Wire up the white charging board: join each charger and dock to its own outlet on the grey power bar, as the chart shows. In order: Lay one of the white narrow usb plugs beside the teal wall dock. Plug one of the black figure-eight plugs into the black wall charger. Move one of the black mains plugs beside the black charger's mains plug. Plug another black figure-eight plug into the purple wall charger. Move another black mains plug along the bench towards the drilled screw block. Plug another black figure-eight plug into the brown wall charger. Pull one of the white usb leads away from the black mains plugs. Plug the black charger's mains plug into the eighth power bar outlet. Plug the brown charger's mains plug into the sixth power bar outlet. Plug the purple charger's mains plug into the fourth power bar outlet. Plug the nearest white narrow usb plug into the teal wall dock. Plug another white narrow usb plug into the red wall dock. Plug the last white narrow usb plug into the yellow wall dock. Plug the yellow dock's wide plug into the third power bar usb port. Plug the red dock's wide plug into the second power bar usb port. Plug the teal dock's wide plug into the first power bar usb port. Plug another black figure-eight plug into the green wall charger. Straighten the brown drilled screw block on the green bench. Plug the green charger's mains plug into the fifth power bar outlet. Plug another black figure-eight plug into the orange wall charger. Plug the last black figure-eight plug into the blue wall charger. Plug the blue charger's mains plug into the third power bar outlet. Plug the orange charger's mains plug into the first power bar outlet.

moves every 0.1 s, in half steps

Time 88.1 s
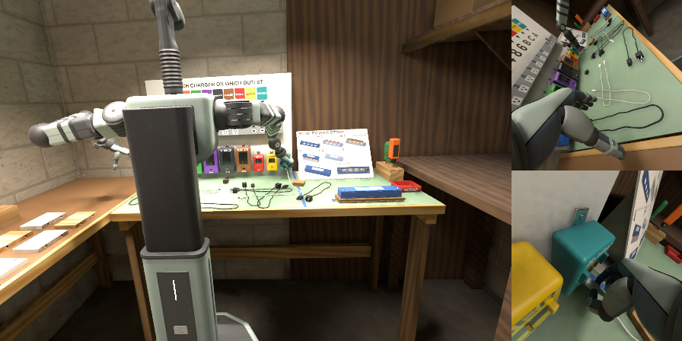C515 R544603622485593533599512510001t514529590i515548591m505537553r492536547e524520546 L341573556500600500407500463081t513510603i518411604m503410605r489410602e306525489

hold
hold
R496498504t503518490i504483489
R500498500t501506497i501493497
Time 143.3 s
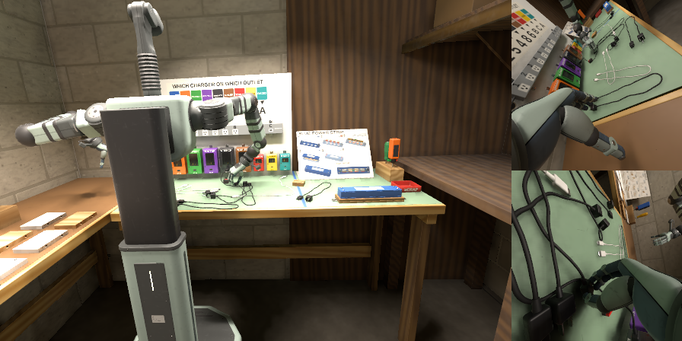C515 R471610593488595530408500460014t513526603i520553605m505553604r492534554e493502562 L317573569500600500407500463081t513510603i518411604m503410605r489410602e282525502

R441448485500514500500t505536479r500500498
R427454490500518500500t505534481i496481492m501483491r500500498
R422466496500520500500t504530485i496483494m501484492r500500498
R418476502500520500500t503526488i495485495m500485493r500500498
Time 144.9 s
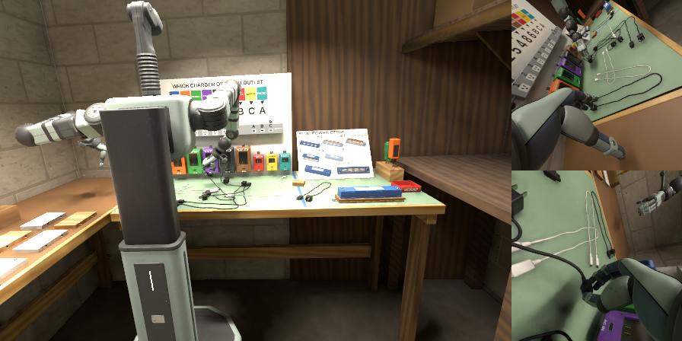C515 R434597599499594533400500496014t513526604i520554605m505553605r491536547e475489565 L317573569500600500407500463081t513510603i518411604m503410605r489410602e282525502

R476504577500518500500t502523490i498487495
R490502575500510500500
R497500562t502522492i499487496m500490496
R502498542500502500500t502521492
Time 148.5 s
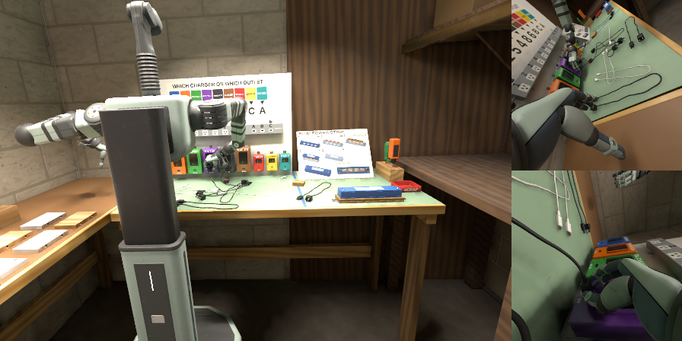C515 R432597626479585548404474504014t515527603i522555605m505553605r491536547e482509567 L317573569500600500407500463081t513510603i518411604m503410605r489410602e282525502

Rt499521491i497488496
hold
hold
hold
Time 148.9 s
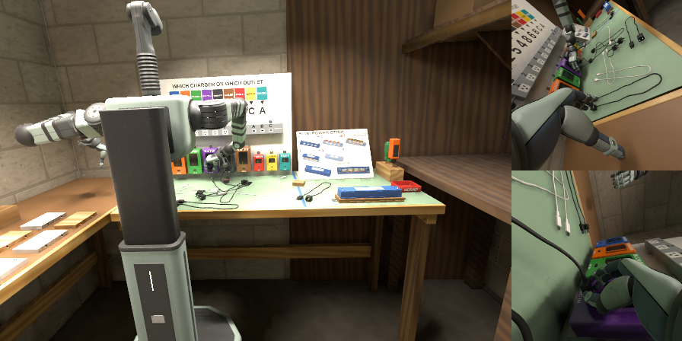C515 R432597626479585548404473504014t515527603i522555605m505553605r491536547e482509567 L317573569500600500407500463081t513510603i518411604m503410605r489410602e282525502

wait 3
Rt498522491i497487496m500488495
hold
Rt499512496i499493498m500493497
R500500502t500501500i500499500m500499500
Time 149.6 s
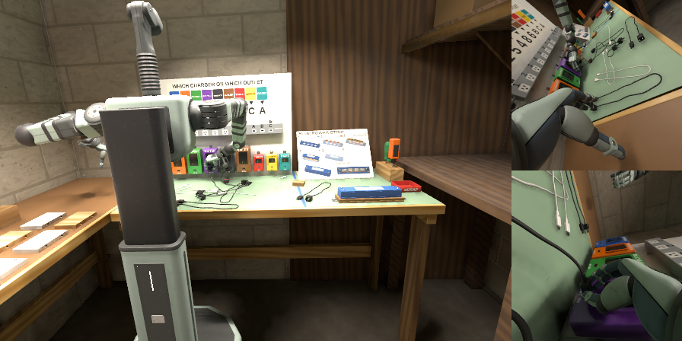C515 R432597626478585548404473504014t515527603i522555606m505553605r491536547e482509567 L317573569500600500407500463081t513510603i518411604m503410605r489410602e282525502

R500500500t500499500i500501500m500501500
hold
R500502496502500496500t499500500i500501500m499502500
R499504486505502490500t499500500i500501500m499502500
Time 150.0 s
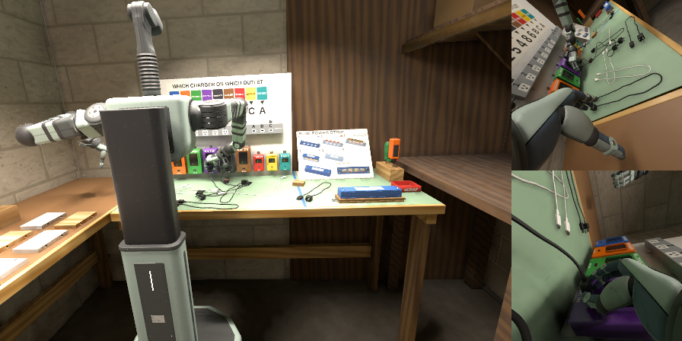C515 R432597626479585549404474504018t516525604i522557606m505554605r491536547e482509567 L317573569500600500407500463081t513510603i518411604m503410605r489410602e282525502

R497504478507502484500t499499500i500502500m500503500
R497504474507502482500
R499506476509502480500
R499506476509502480500t501499499e480478501
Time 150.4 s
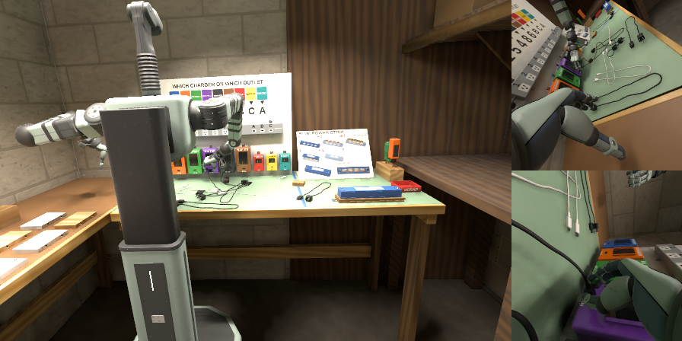C515 R431598622491584554401486505021t514524604i522559606m505557605r491536547e478502568 L317573569500600500407500463081t513510603i518411604m503410605r489410602e282525502

R499506476507502482500t501500500
R499506476507502482500
R499504480507500484500
Rr500500501
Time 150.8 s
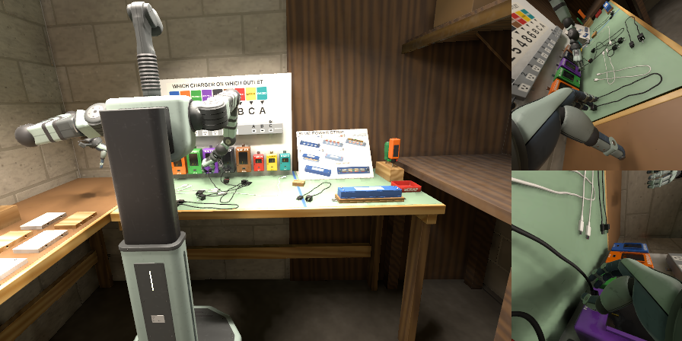C515 R431600618501581558400498505022t515524603i522559606m505557605r491536547e473498567 L317573569500600500407500463081t513510603i518411604m503410605r489410602e282525502

R502500496t499499501i499500500r500499504
Rt498498501i498499500r500498505
Rm500501500r500498506
hold
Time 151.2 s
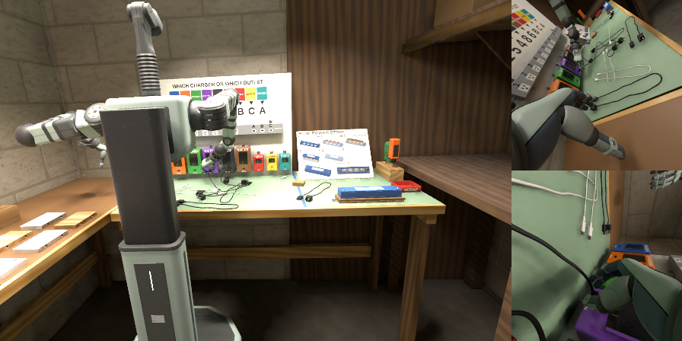C515 R431600618503581559400500505023t514522604i521558606m505557605r491534552e473498567 L317573569500600500407500463081t513510603i518411604m503410605r489410602e282525502

Rt499501500i499497500m500499500r500500503
R500498496t499505500i499494500m500495500r500500502
R500498496i500493500
Rt500504500i500493499m500495500
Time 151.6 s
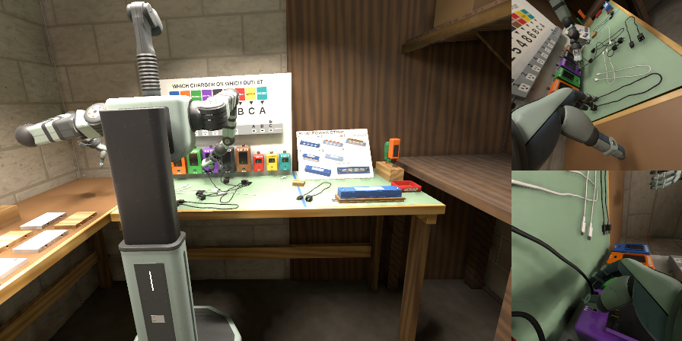C515 R431600617503581559400500505016t513525605i520553606m505554605r491534555e473498567 L317573569500600500407500463081t513510603i518411604m503410605r489410602e282525502

Rt500504500i500493499m500495500
Rt500504500i500494500m500495500
Rt500504500i500495500m500495500
R502496502t500505500i500495500m500495500
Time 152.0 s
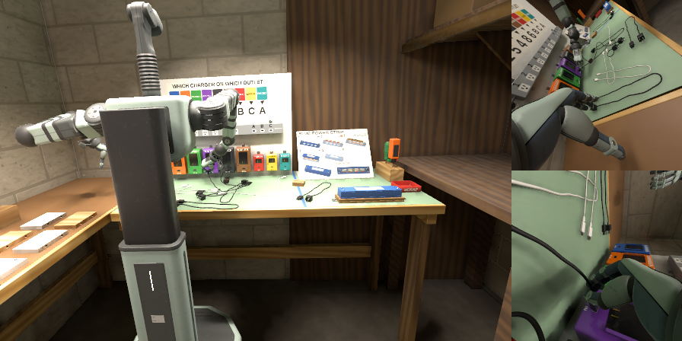C515 R431600617503581559400500505006t513529605i520547606m505549605r491534556e473498567 L317573569500600500407500463081t513510603i518411604m503410605r489410602e282525502

R502494506t500505500i500496500m500495500
R503494512t500503500i500496500m500499500
R505494516t499502499i500496499m500498499
R505494522t501517493i497491496m499490495r500500499
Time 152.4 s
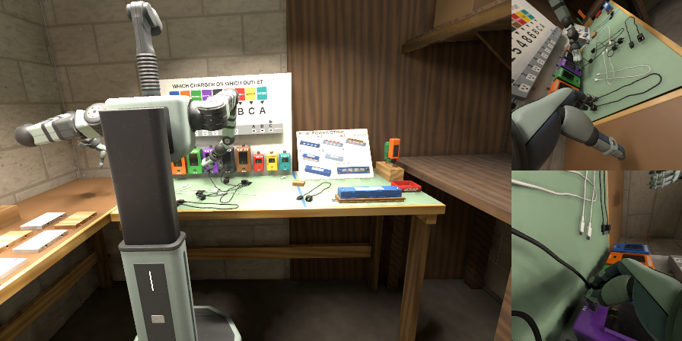C515 R430599618502581558400500505001t514531605i521543606m505547606r491534556e473498567 L317573569500600500407500463081t513510603i518411604m503410605r489410602e282525502

R505494526502502500500t503532483i494484492m499483491r500500497
R509496528t506542472i493480488m498478486
R515500527t505540473
R513500525t505539473i493481489r500500498
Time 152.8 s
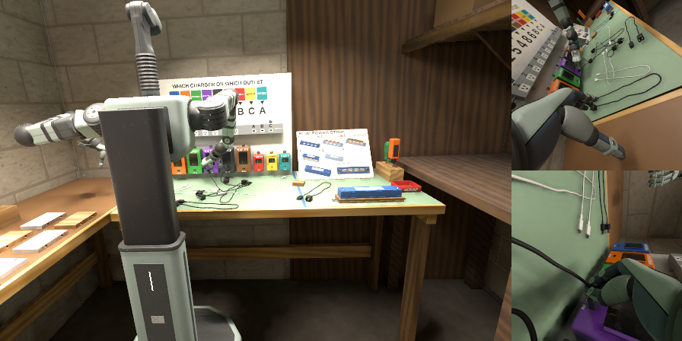C515 R431599619502582557400500504000t515535604i520540605m505545605r491534553e473498568 L317573569500600500407500463081t513510603i518411604m503410605r489410602e282525502

R509496526r500500498
Rm498479487r500500498
Rr500500498
hold
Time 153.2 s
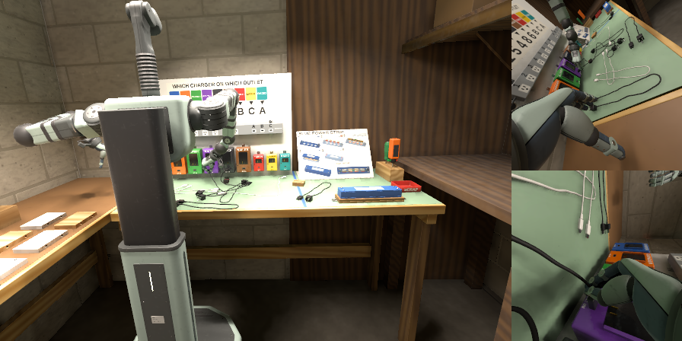C515 R431599619502582557400500504000t515535604i520541605m505545605r491534551e473498568 L317573568500600500407500463081t513510603i518411604m503410605r489410602e282525502

R509498524r500501498
hold
hold
Rr500501498
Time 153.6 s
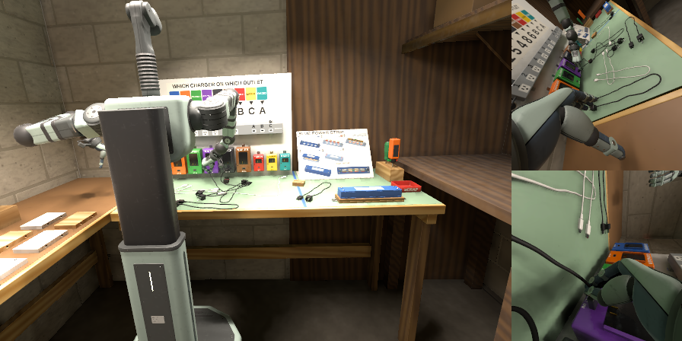C515 R431599619502582557400500504000t515535604i520541605m505545605r491535549e473498568 L317573568500600500407500463081t513510603i518411604m503410605r489410602e282525502

R507498518t503535477i494483490m498482489r500501499
R502498506t500518490i498496497m499494495r500499502
R500498498t498493500i500513501m500510500r500498506
R500498498t498481501i500523501m500516500r500498506
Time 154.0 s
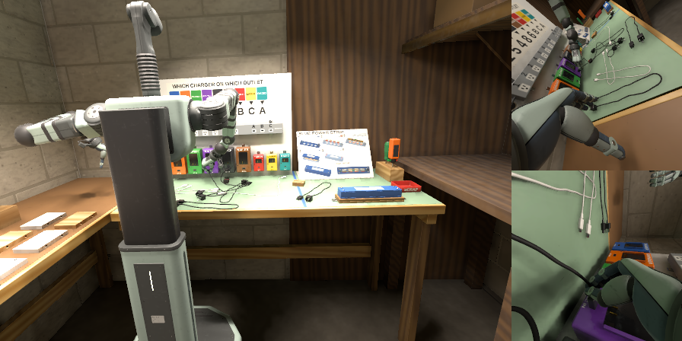C515 R431599619503581558400500505000t515534603i520543604m505548604r491534550e473498568 L317573569500600500407500463081t513510603i518411604m503410605r489410602e282525502

R500492492t498479501i500522500m500517501r500500505
R499478480i500513500m500516502r500500503
R504468470t499494500i500503500m500505501
R516462463t499500500m500499500
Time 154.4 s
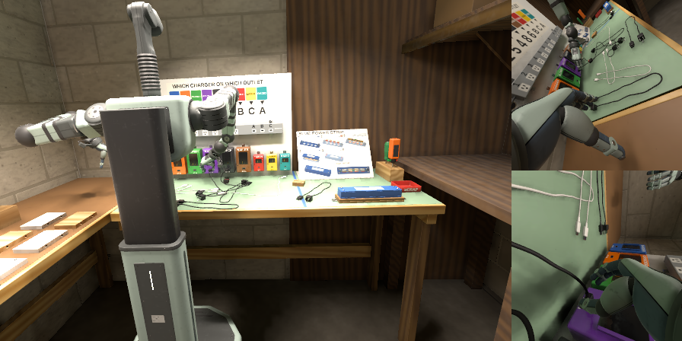C515 R430596616503581559400500505037t513515604i520563605m505565605r491534555e473493567 L317573569500600500407500463081t513510603i518411604m503410605r489410602e282525502

R532464462t500502500
R546474468
R543484478
R525492489
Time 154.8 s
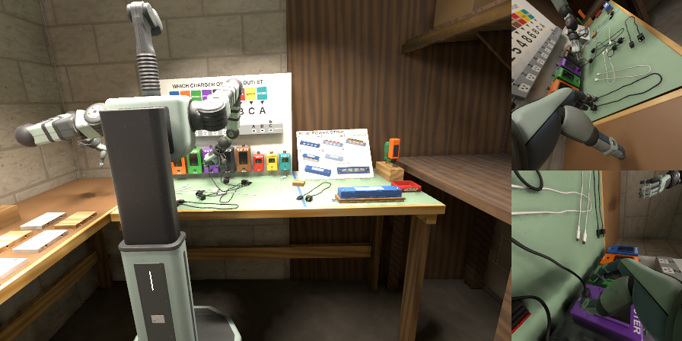C515 R438590610503581559400500505033t512517604i520562606m505563605r491534555e478487563 L317573569500600500407500463081t513510603i518411604m503410605r489410602e282525502

hold
hold
hold
hold
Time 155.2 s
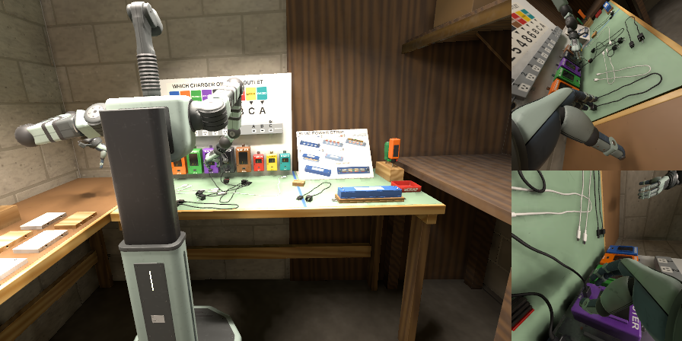C515 R439590610503581559400500505033t512517604i520562606m505563605r491534555e479487563 L317573569500600500407500463081t513510603i518411604m503410605r489410602e282525502

hold
hold
hold
hold
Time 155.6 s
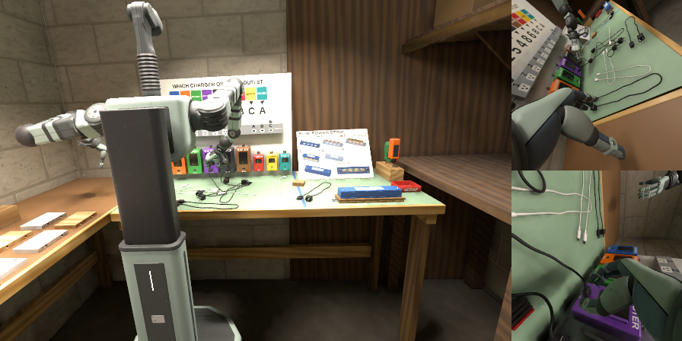C515 R439590610503581559400500505033t512517604i520562606m505563605r491534555e479487563 L317573569500600500407500463081t513510603i518411604m503410605r489410602e282525502

hold
hold
hold
hold
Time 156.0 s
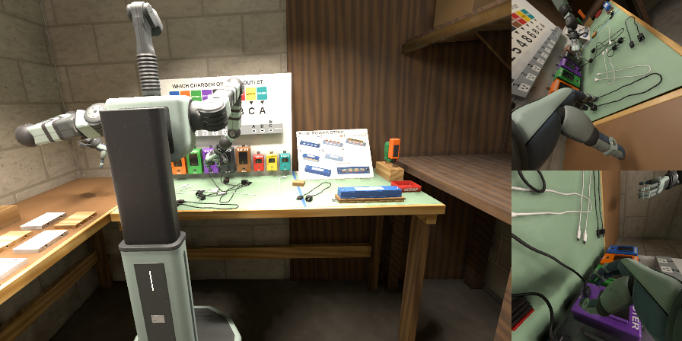C515 R439590610503581559400500505033t512517604i520562606m505563605r491534555e479487563 L317573569500600500407500463081t513510603i518411604m503410605r489410602e282525502

hold
hold
hold
hold
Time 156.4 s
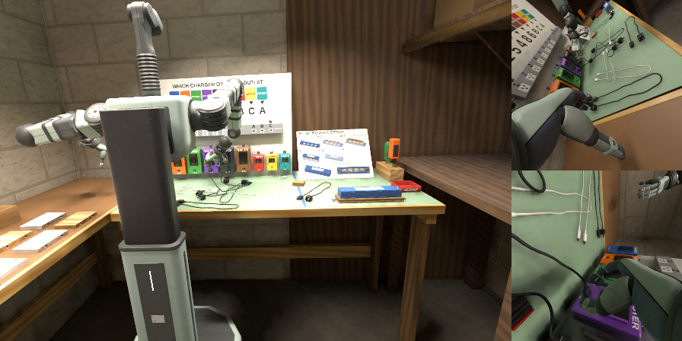C515 R439590610503581559400500505033t512517604i520562606m505563605r491534555e479487563 L317573569500600500407500463081t513510603i518411604m503410605r489410602e282525502

hold
hold
hold
hold
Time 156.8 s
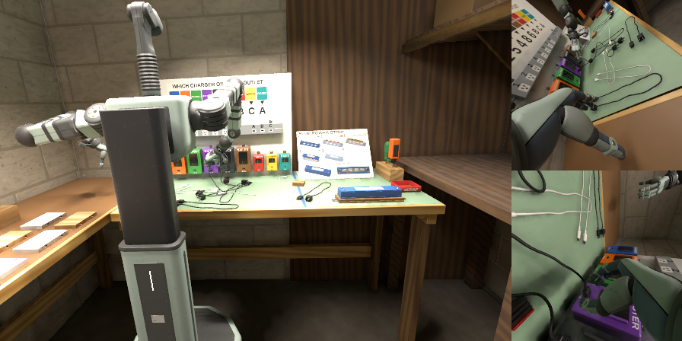C515 R439590610503581559400500505033t512517604i520562606m505563605r491534555e479487563 L317573569500600500407500463081t513510603i518411604m503410605r489410602e282525502

hold
hold
hold
hold
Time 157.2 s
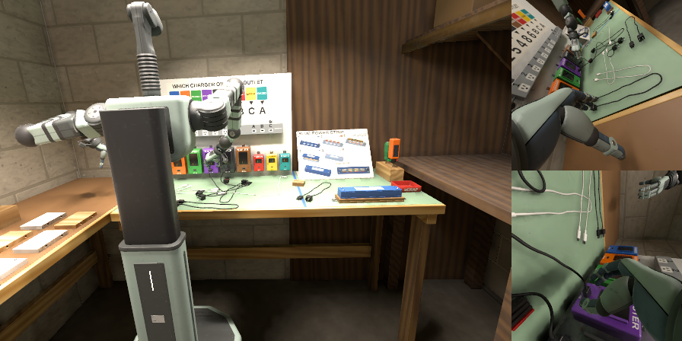C515 R439590610503581559400500505033t512517604i520562606m505563605r491534555e479487563 L317573569500600500407500463081t513510603i518411604m503410605r489410602e282525502

hold
hold
hold
hold
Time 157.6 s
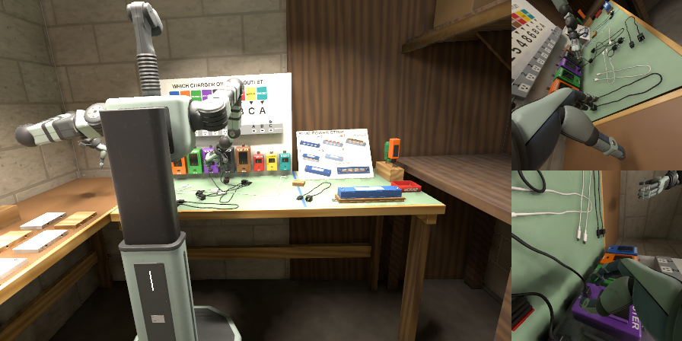C515 R439590610503581559400500505033t512517604i520562606m505563605r491534555e479487563 L317573569500600500407500463081t513510603i518411604m503410605r489410602e282525502

R516496465496506500500t500498500i500501500m500501500
R535498438492514500500t500497500i500502500m500502500
R562508453490524503500
R583524488486532503500
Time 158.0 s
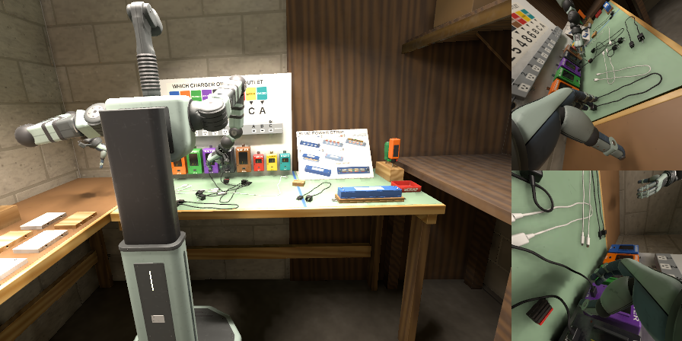C515 R445590602508584554401500515037t512515604i520564606m505564605r491534555e483485561 L317573569500600500407500463081t513510603i518411604m503410605r489410602e282525502

R594536503482536505500
R594538499482536507500e550524489
R593524479482536507500e555510479
R592502461482534505500
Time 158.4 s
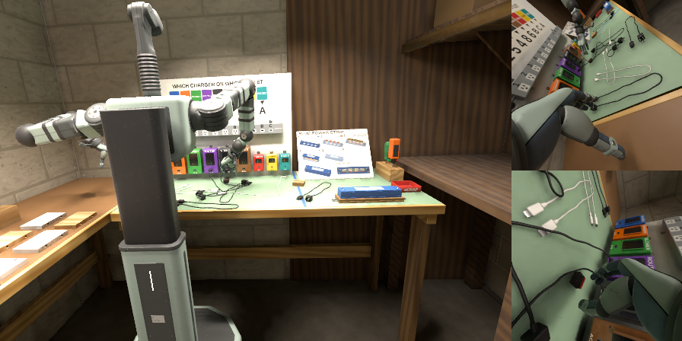C515 R465598600516590540408499540038t512514604i520564606m505564605r491534555e494488558 L317573570500600500407500463081t513510603i518411604m503410605r489410602e282525502

R592482455484534507500
R590478459484534507500
R571506474488526505500
R546536490492516502500
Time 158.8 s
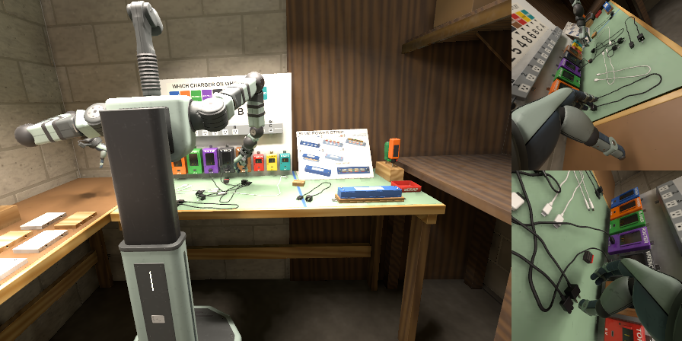C515 R481595593519594527418500558038t512514604i520564606m505564605r491534555e502484550 L317573569500600500407500463081t513510603i518411604m503410605r489410602e282525502

R522536499
hold
R502500498
hold
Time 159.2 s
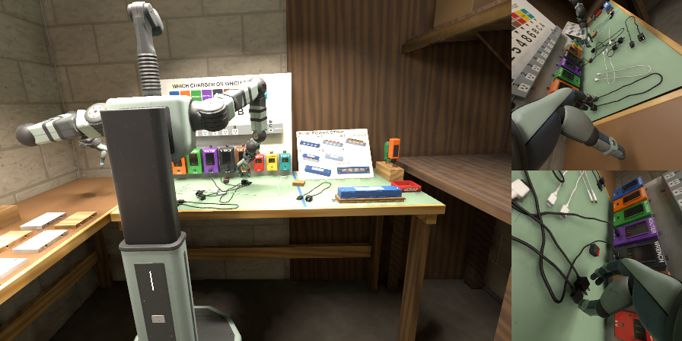C515 R485600593520595524421501562038t512514604i520564606m505564605r491534555e504488551 L317573570500600500407500463081t513510603i518411604m503410605r489410602e282525502

R500500498500500502500t500501500i500499500
R495508512498502504500m500499500
R489518525496504504500
R486524533496502504500
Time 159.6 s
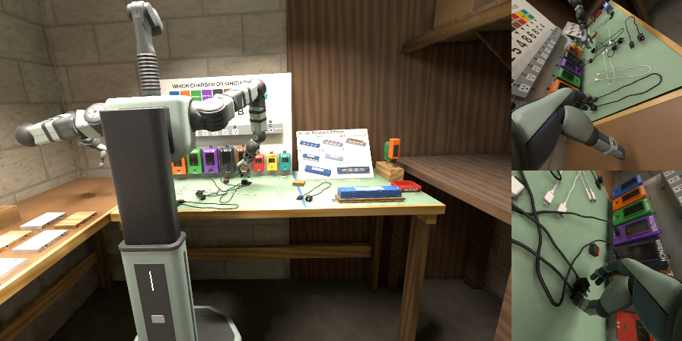C515 R484602595518596522422500563036t512515604i520563606m505564605r491534555e503490553 L317573569500600500407500463081t513510603i518411604m503410605r489410602e282525502

R484524531496502506500
R491522518
R498522504
R502518498
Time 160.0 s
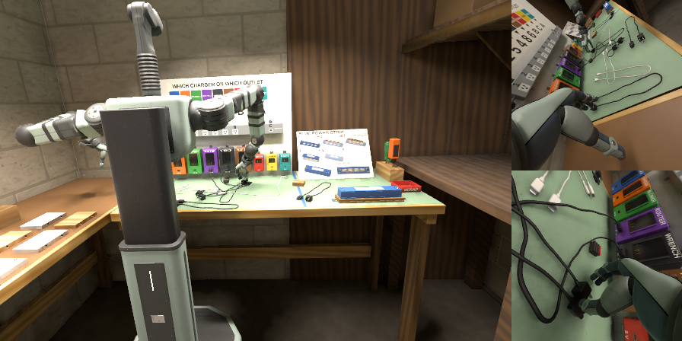C515 R481607599516597520423499563036t512515604i520563606m505564605r491534555e501495556 L317573569500600500407500463081t513510603i518411604m503410605r489410602e282525502

R502514498
R500508498
hold
hold
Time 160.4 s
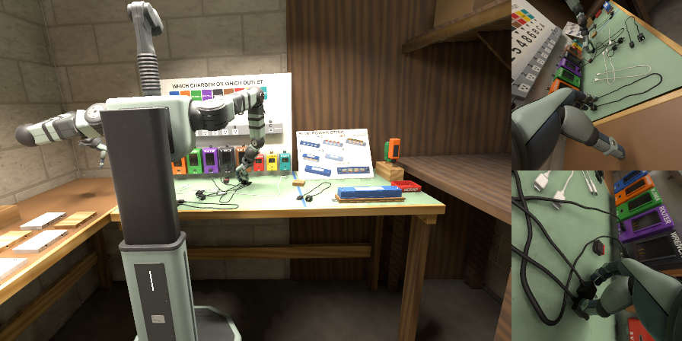C515 R481609599516597521423499563036t512515604i520563606m505564605r491534555e501497557 L317573569500600500407500463081t513510603i518411604m503410605r489410602e282525502

hold
hold
hold
Rt500501500i500497500m500498500
